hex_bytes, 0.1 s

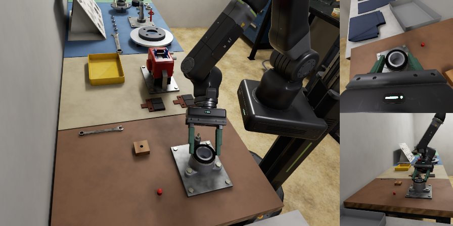R 150 501 384, 0 57 -82, -100 0 0, 64. Camera 580, 7 69 72, 99 -10 0

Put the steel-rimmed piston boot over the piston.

7F380080A8008008007FE
